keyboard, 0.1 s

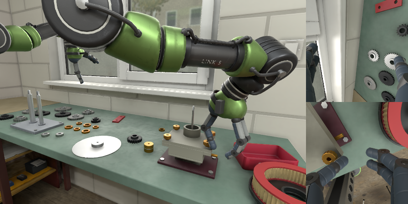R 185 206 403, -1 100 0, 66 1 -75, 30, tips 0 -24 145, 12 24 146, -12 24 146. L -348 26 914, 28 72 63, -32 69 -65, 126, tips 0 75 145, 12 -74 147, -12 -74 147. Base. Camera 315, 0 21 98, 100 -2 0

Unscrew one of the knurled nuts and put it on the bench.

R> a1 w9 x1 L> d1
